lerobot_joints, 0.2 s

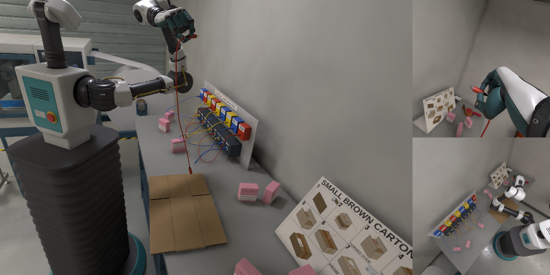R joints 90 33 115 -84 -103 -9, 94 -492 696, -11 -71 -69, -48 -57 66, 0, tips 18 35 106, 19 55 109, 7 43 65, -9 41 59, -21 38 54. Torso joints 435. Base. Camera -652 -799 764, 85 25 -47, 33 -94 9
{"j1.pos": 90.2, "j2.pos": 33.4, "j3.pos": 115.1, "j4.pos": -83.6, "j5.pos": -102.6, "j6.pos": -8.6, "grip.pos": 0, "thumb_x.pos": 18.3, "thumb_y.pos": 34.7, "thumb_z.pos": 106.3, "index_x.pos": 18.6, "index_y.pos": 54.8, "index_z.pos": 108.8, "middle_x.pos": 6.7, "middle_y.pos": 43.3, "middle_z.pos": 64.8, "ring_x.pos": -9.5, "ring_y.pos": 40.8, "ring_z.pos": 58.5, "little_x.pos": -20.6, "little_y.pos": 38.2, "little_z.pos": 53.7, "t1.pos": 435.0, "forward.pos": 0.0, "left.pos": 0.0, "turn_left.pos": 0.0}

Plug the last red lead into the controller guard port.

{"j1.pos": 91.4, "j2.pos": 32.6, "j3.pos": 117.1, "j4.pos": -85.7, "j5.pos": -102.2, "j6.pos": -12.7, "grip.pos": 0, "thumb_x.pos": 21.1, "thumb_y.pos": 57.4, "thumb_z.pos": 89.4, "index_x.pos": 25.8, "index_y.pos": 26.3, "index_z.pos": 84.0, "middle_x.pos": 6.6, "middle_y.pos": 43.3, "middle_z.pos": 65.4, "ring_x.pos": -9.6, "ring_y.pos": 41.0, "ring_z.pos": 58.2, "little_x.pos": -20.2, "little_y.pos": 38.1, "little_z.pos": 53.8, "t1.pos": 435.0, "forward.pos": -0.1, "left.pos": -0.1, "turn_left.pos": 0.0}
